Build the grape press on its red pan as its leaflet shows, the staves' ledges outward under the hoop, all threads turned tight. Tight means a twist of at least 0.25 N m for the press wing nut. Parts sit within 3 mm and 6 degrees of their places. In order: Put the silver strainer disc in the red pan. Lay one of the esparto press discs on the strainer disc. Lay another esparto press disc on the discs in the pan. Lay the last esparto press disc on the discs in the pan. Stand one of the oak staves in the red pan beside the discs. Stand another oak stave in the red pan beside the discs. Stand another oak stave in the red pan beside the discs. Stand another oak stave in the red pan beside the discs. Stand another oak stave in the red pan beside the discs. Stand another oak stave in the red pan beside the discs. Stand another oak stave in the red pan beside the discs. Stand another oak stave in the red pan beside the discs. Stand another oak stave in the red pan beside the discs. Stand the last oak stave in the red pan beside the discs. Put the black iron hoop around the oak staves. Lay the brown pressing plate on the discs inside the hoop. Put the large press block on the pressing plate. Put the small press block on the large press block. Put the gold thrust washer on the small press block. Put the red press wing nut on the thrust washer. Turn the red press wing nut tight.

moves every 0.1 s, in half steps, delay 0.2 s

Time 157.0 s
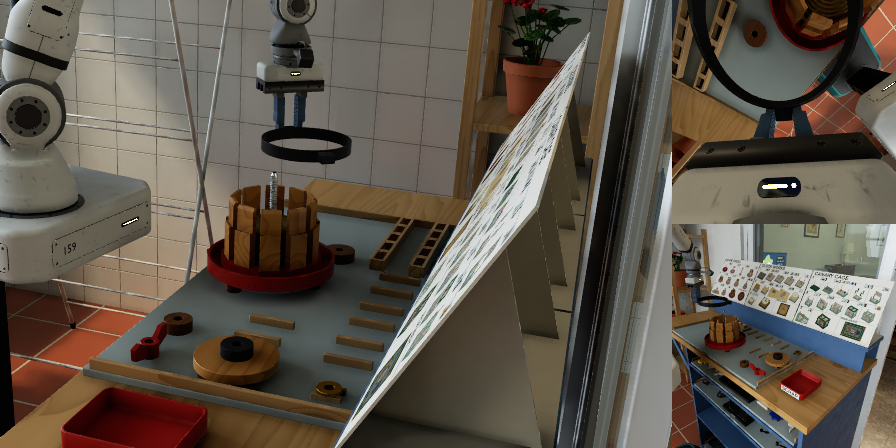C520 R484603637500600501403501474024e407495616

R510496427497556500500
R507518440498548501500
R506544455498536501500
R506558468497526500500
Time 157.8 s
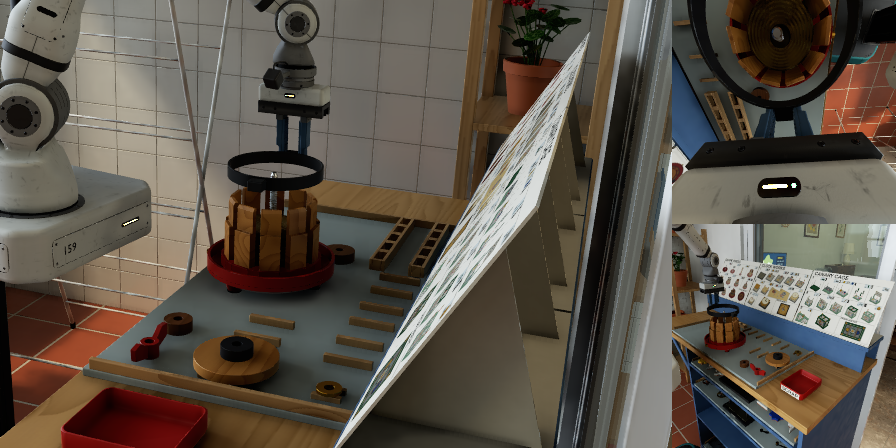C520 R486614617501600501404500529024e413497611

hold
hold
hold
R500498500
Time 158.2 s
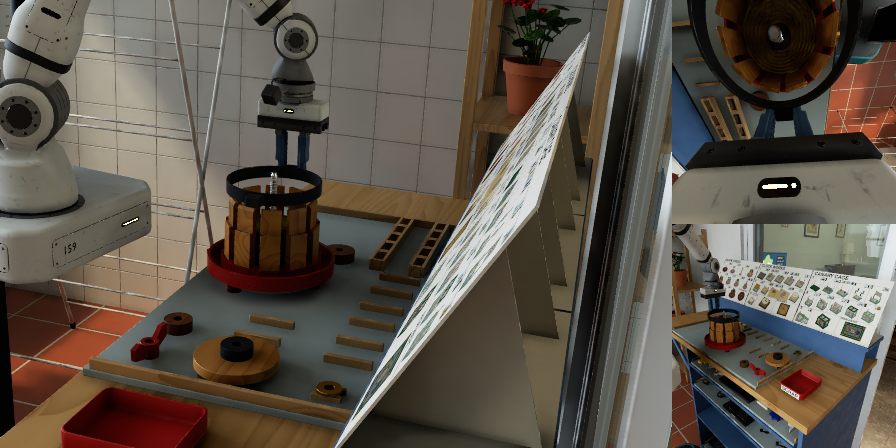C520 R486617616501600500404501529024e415498611

hold
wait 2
R499500498497500502500
R499504496
R500506497
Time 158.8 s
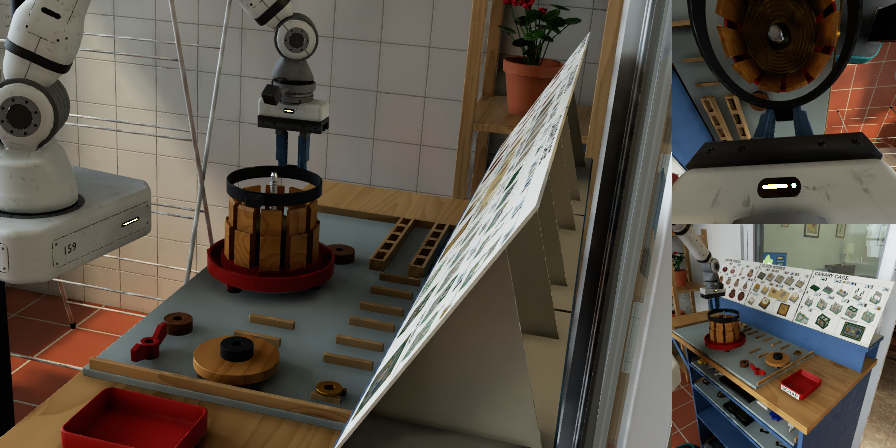C520 R486617616501600500404501529024e415498611

R500506497
R499508498
R499510498
R499510498
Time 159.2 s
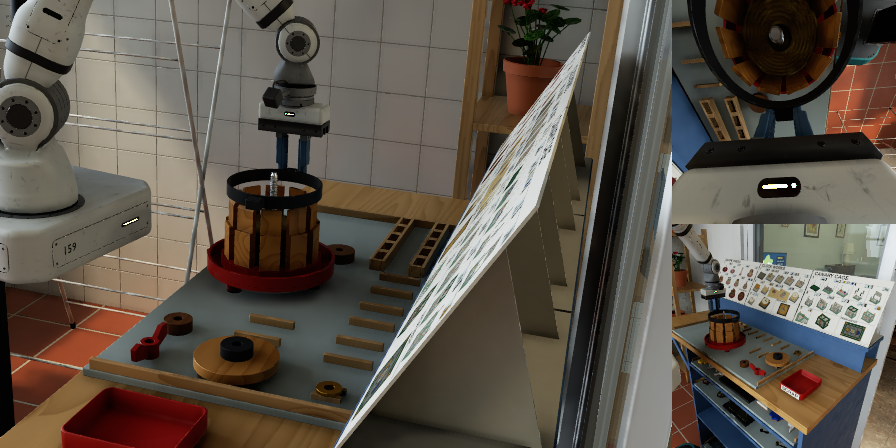C520 R486618616500600500404500529024e417498611

R500508500
R498508501
R498508501
R499508498
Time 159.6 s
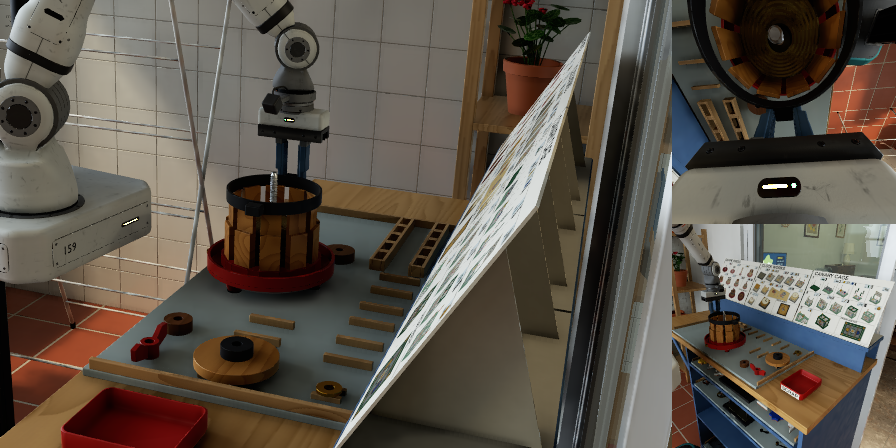C520 R486621616500600500404500529024e418499611

R499508498
R499510498
R500510500
R500508500
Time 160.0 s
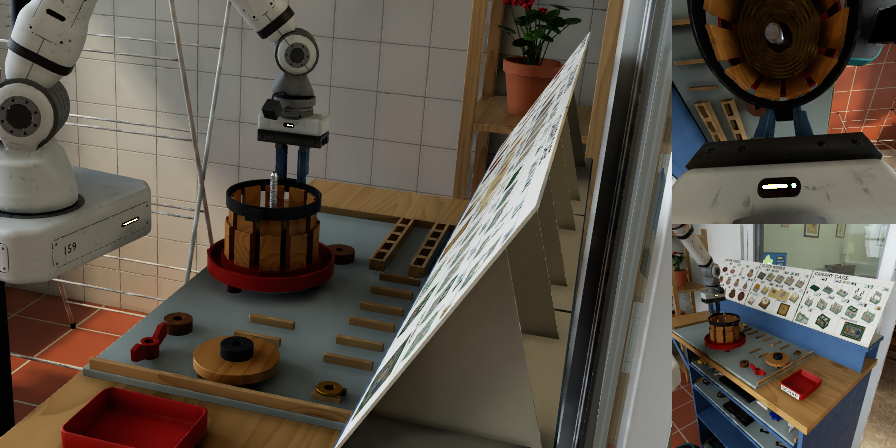C520 R486623616500600500404500529024e420500611

R500508500
R500508500
R500508500
R499508498
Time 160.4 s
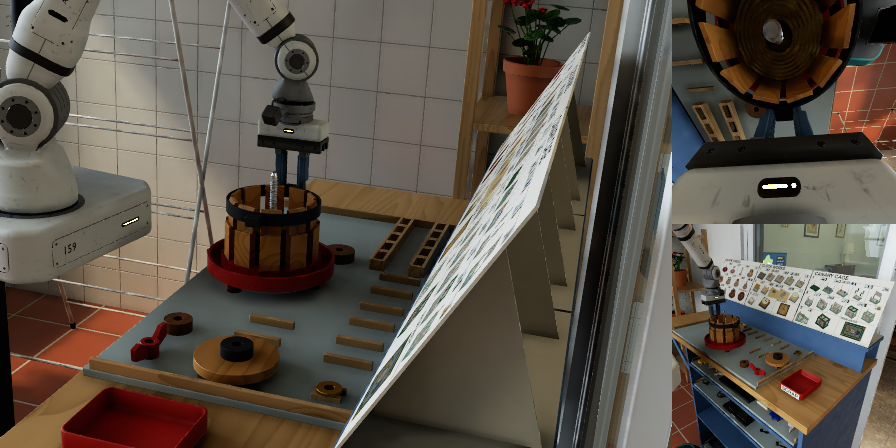C520 R486626616500600500404500529024e421500612

R499508498
R499510498
R500510500
R500508500
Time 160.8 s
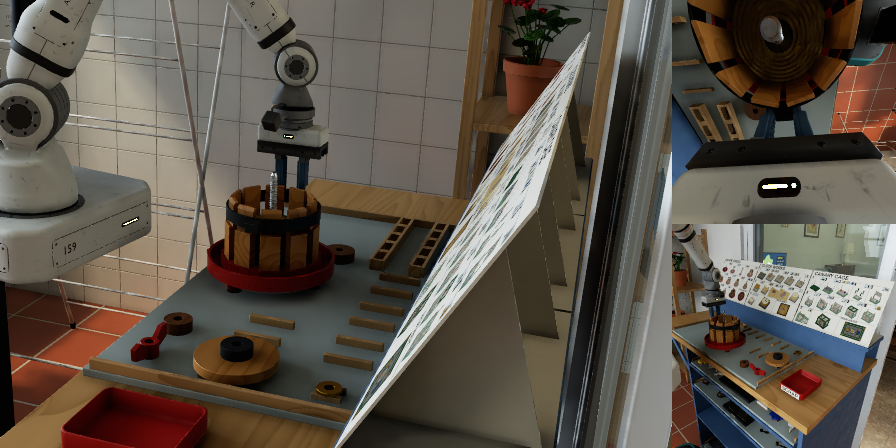C520 R486628616500600500404500529024e423501612

R500506500
R500506500
R500498500
hold
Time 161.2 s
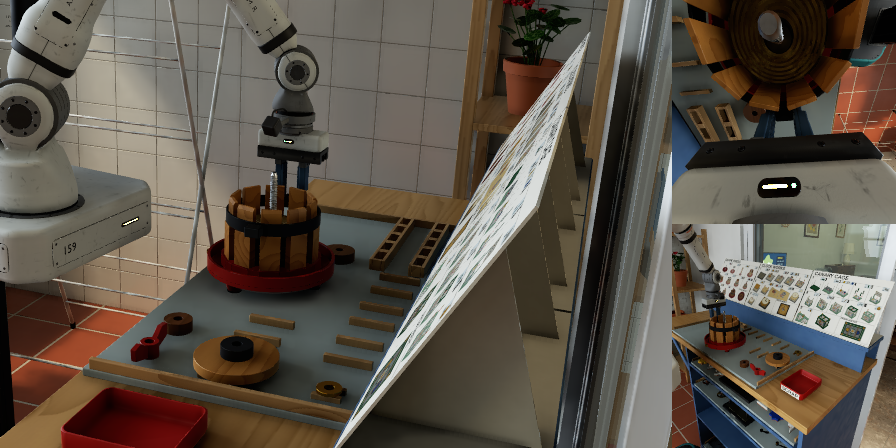C520 R486630616499600499404500529024e425502612

hold
hold
hold
hold
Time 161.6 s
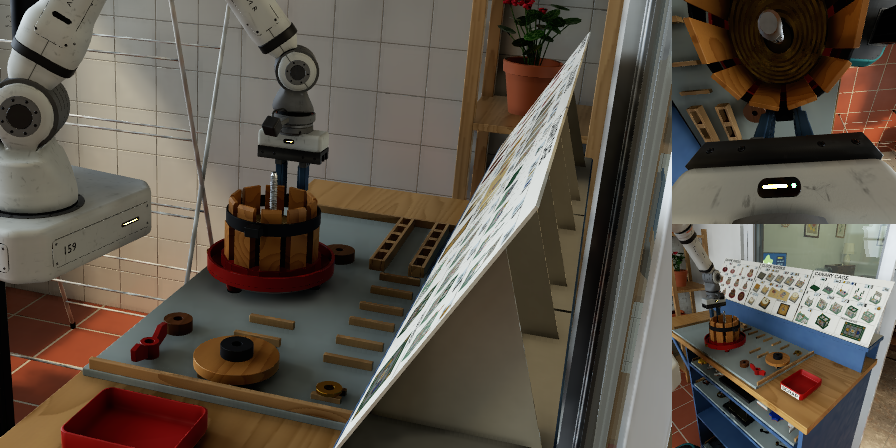C520 R486630616500600499404500529024e424502612

R499500498502500499512
hold
hold
hold
R498498501
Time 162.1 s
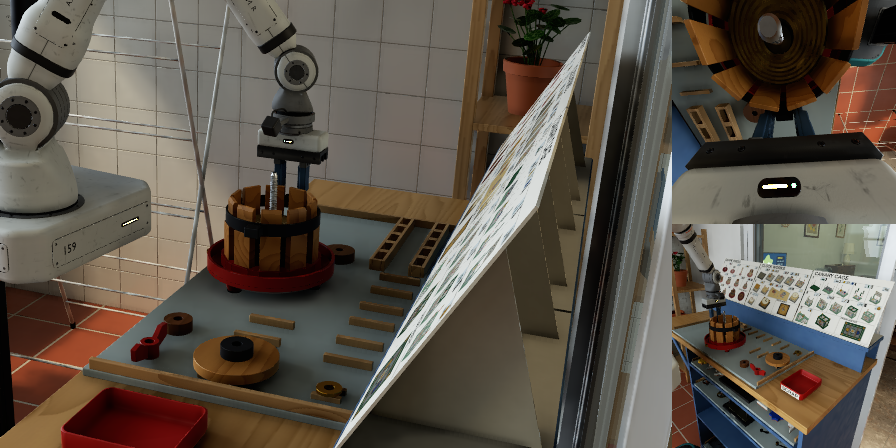C520 R486630616500600500404500529035e424502612

R498490501
R500478500
R500458500
R499436498
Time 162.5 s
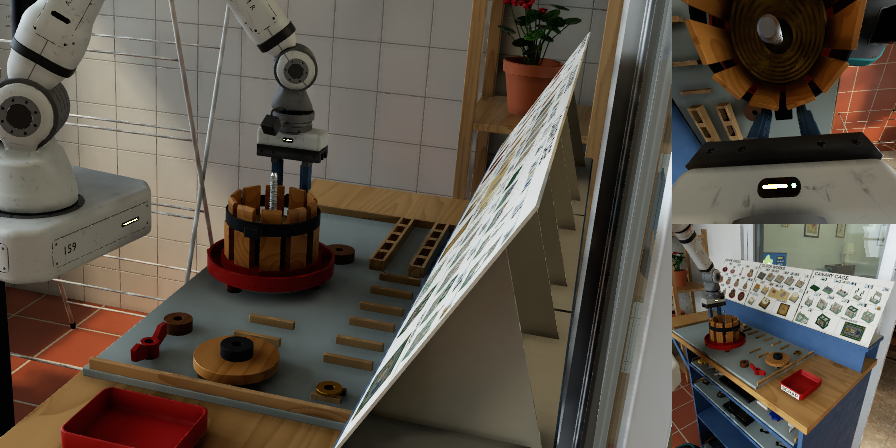C520 R486628616500600500404500529036e424501612

R499418488
R497410472500500500526
R494422445
R490440420
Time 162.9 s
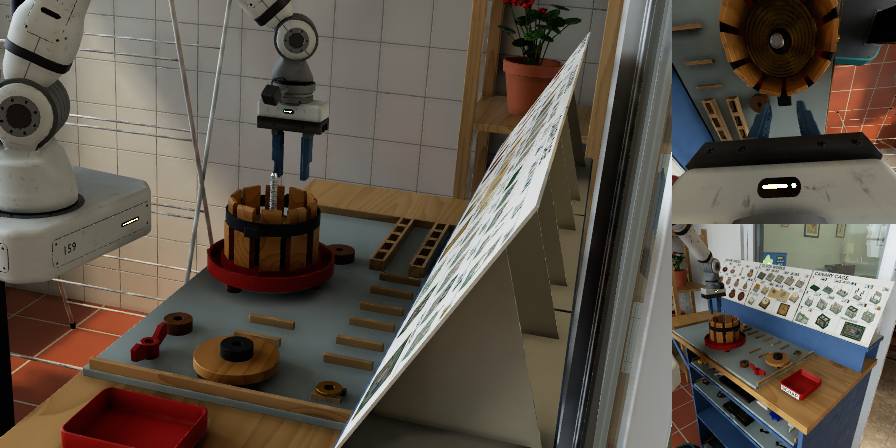C520 R486612613500600500404500529037e412497610

R487468397
R487490382
R487508377
R487520377
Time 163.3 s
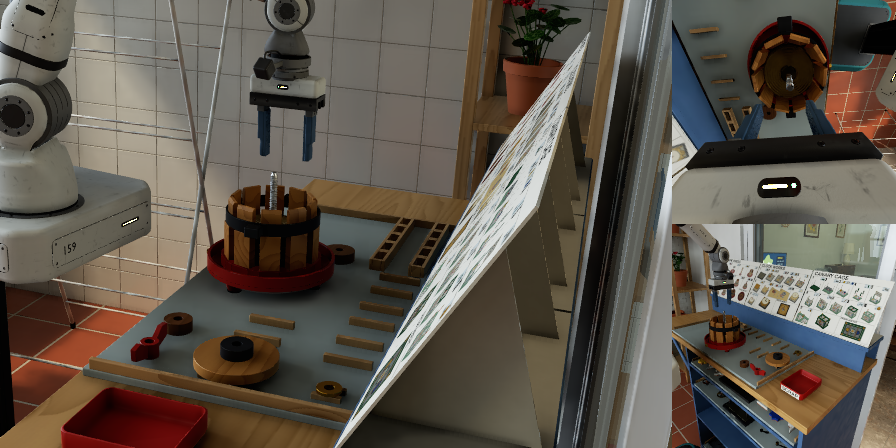C520 R484604597500600501404500529062e406495606

R486530378
R484536379
R484538379
R486540378
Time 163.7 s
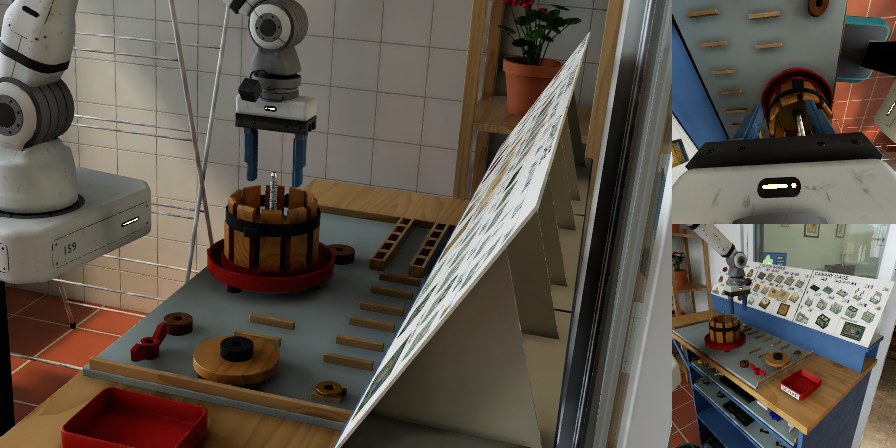C520 R480609569500600501404500529062e410496596

R487542380
R485542381
R485542381
R487546382
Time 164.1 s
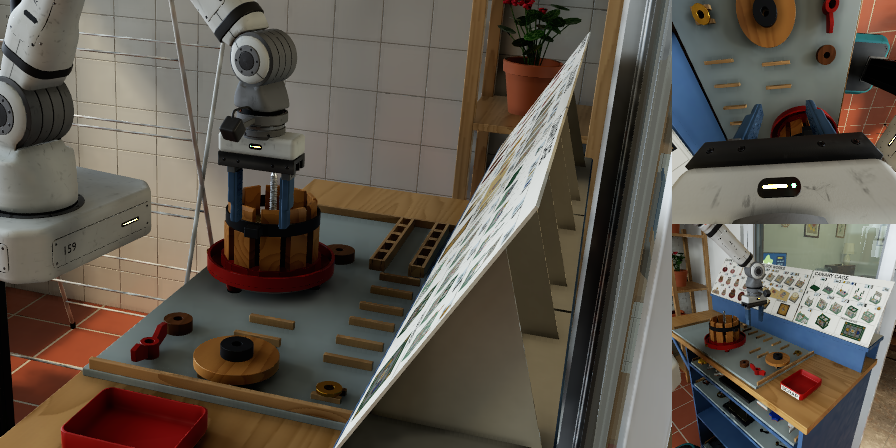C520 R477617544500600501404500529062e416501584

R488558391
R488570404496500501500
R491574432
R496572461
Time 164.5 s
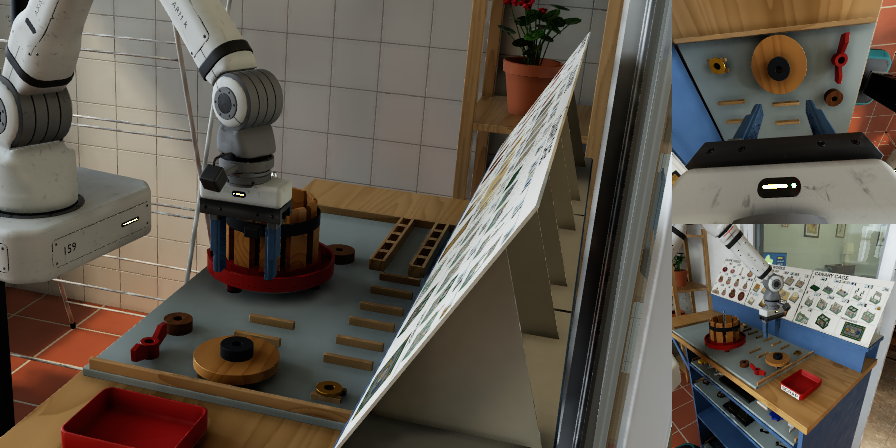C520 R474628522500600501404500529062e422509569

R499556486
R499538496
R500518500
R500506500500500500500
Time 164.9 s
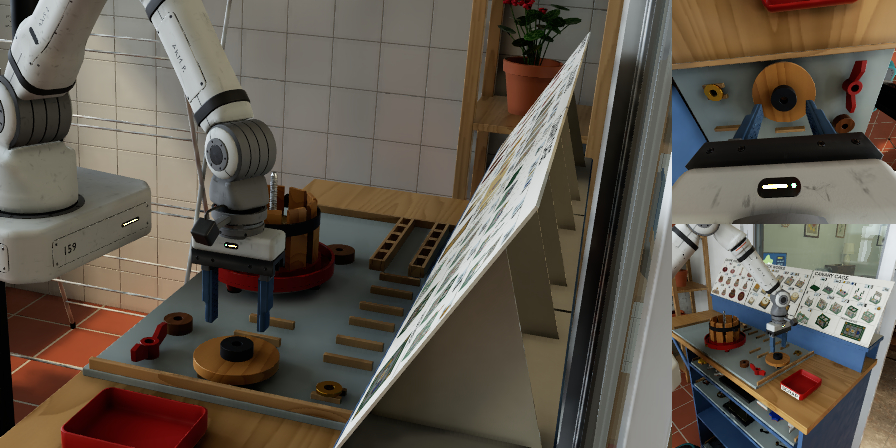C520 R474640516500600500404500529062e427516563

hold
hold
hold
R501508502
R501518502
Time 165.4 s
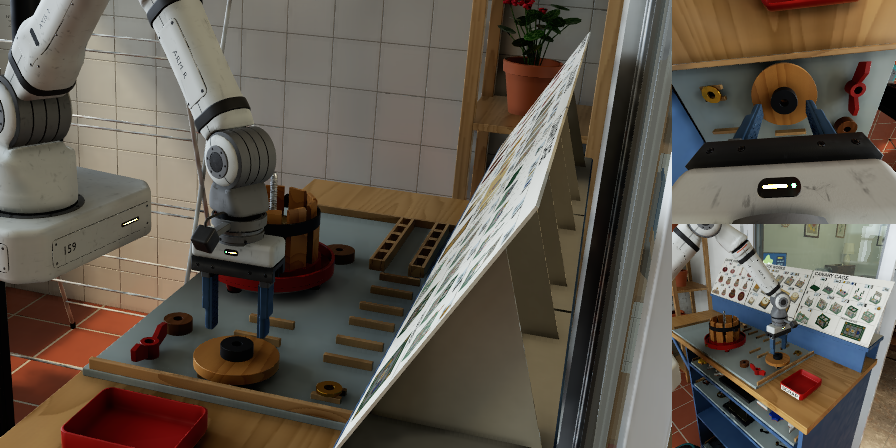C520 R474641516500600500404500529062e427516562

R501528502
R501532502
R500528503
R501520502
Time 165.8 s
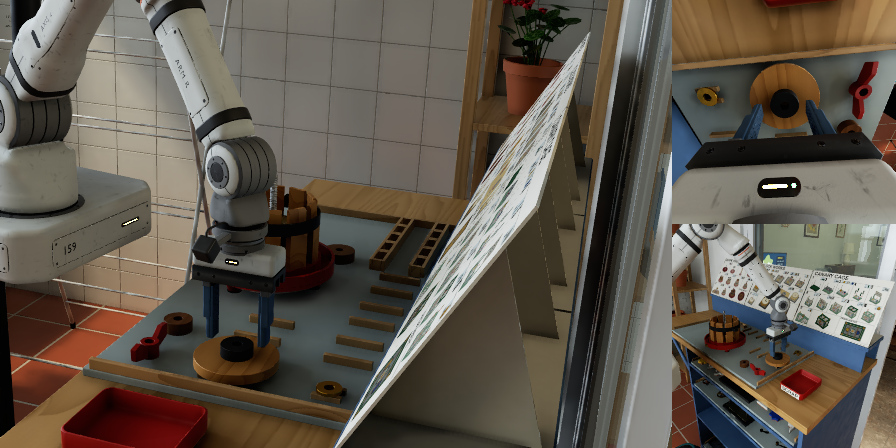C520 R474645517500600500404500529062e428518561

R500512500
hold
hold
R500498500500500500460
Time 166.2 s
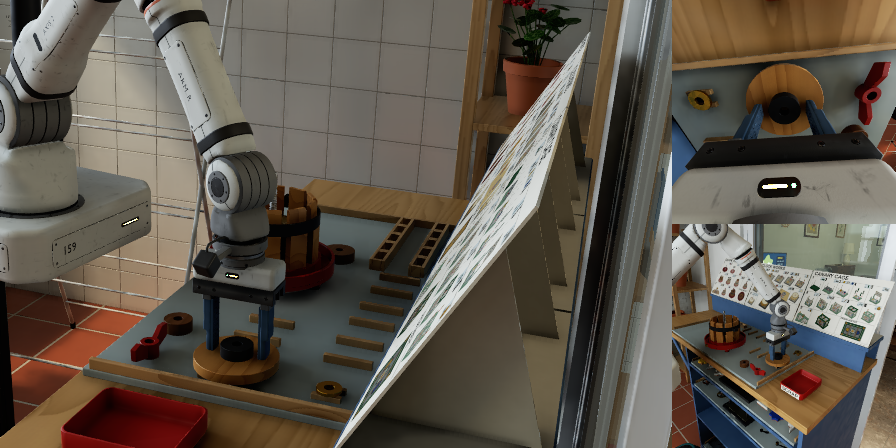C520 R474649517500600500404500529062e430520559

R500498500500500500460
R500500500500500500460
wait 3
R500500500500500500460
R500500500500500500460
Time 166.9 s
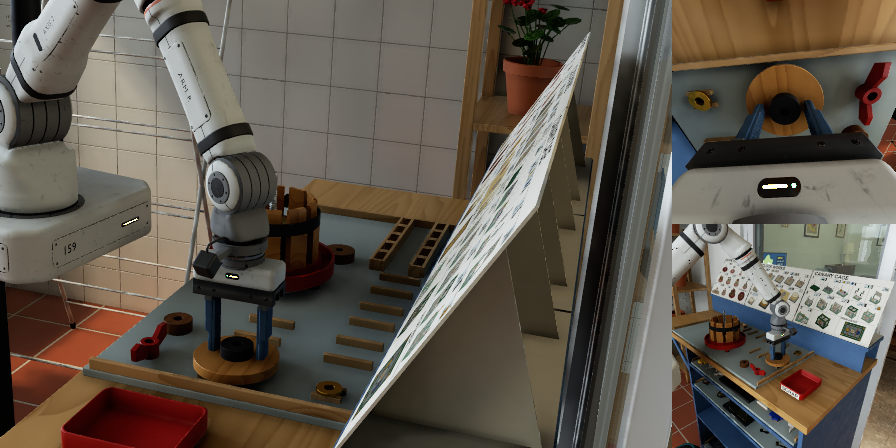C520 R474649517500600500404500529053e430520559

R500500500500500500490
R500500500500500500490
R500500500500500500490
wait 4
R500488500
R500474503
R500450510
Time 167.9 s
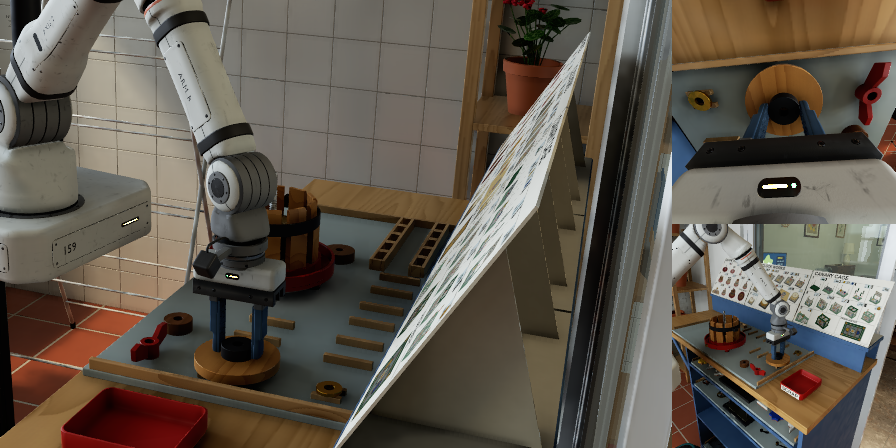C520 R474649517500600500404500529044e430520559

R500428523
R503412548
R504408572
R505412594
